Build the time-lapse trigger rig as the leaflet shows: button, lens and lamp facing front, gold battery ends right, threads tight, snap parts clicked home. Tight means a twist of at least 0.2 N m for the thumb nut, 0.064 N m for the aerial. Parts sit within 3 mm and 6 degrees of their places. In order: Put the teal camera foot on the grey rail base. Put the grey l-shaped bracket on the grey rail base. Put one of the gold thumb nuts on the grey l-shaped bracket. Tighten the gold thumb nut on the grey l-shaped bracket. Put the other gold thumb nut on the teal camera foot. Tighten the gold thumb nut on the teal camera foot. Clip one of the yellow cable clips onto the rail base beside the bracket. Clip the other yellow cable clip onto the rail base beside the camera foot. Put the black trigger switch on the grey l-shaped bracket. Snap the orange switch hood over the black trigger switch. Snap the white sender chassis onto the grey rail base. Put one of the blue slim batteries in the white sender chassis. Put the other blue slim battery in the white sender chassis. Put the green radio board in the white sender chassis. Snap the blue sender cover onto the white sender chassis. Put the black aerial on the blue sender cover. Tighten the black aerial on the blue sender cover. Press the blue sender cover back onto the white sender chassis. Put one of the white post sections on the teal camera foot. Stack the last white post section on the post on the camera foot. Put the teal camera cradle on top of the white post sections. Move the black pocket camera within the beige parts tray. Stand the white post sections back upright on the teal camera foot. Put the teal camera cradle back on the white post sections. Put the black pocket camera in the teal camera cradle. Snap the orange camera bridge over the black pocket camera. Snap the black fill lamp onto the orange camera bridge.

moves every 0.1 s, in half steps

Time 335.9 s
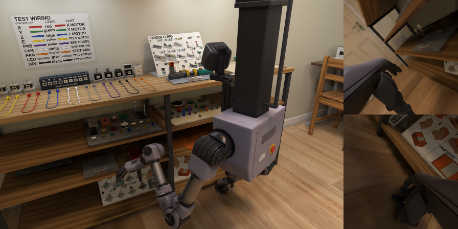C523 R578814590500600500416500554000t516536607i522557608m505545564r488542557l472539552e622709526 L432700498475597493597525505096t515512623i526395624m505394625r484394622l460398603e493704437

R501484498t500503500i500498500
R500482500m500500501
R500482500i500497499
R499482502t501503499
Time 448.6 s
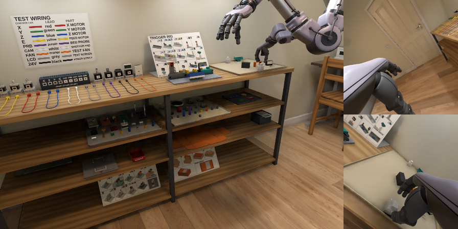C523 R650581651501600501456500590046t515517624i523577626m505577625r489540566l473538560e738523603 L554528491484597480576525560096t515512623i526395624m505394625r484394622l460398603e639532477

Rt500488501i501513501m500480488
Rt500479500i502521500m500472472
Rt500476498i502522498m500473459
Rm500487465
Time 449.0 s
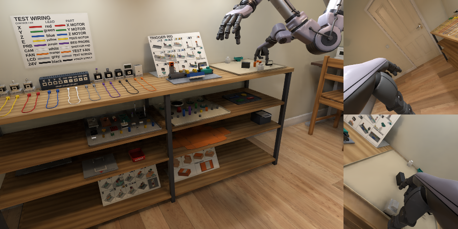C523 R650581651501600501456500590062t515496625i525598626m505548596r489540566l473538560e738523603 L554528491484597480576525560096t515512623i526395624m505394625r484394622l460398603e639532477

Rm500498482
Rm500498493
Ri500501500m500499497
Rm500499497
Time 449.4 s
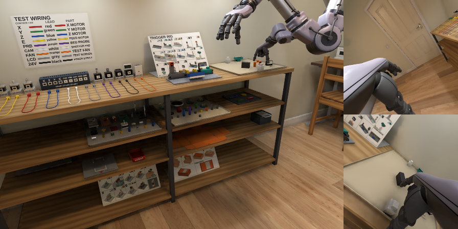C523 R650581651501600501456500590071t515488623i526605625m505543576r489540566l473538560e738523603 L554528491484597480576525560096t515512623i526395624m505394625r484394622l460398603e639532477

hold
hold
R499482502t501501500i500498500
R494468506t500504501i499495501
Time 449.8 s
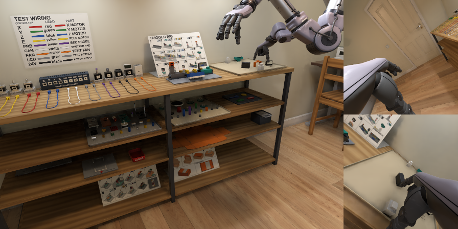C523 R650579651501600501456500590069t515489623i526603625m505543574r489540566l473538560e738523603 L554528491484597480576525560096t515512623i526395624m505394625r484394622l460398603e639532477

R475470524500504500500t500507501i499493501
R455480544499508502500t500510501i499491501
R444490554499510502500t500511500i499490500
R446496553499510502500t500511500i499490500
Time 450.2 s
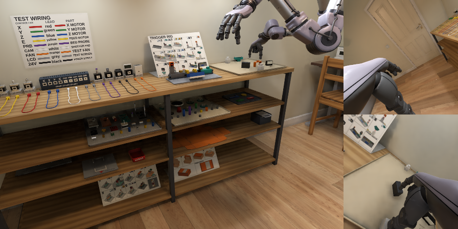C523 R640575660500600500461500592051t515501624i525591626m505543574r489540566l473538560e731527614 L554528491484597480576525560096t515512623i526395624m505394625r484394622l460398603e639532477

R457500541500508500500t500510500i499490500
R470498528t500506500i500496500
R487500513500502500500t500506500i500496500
R497500505t499500500i500500499
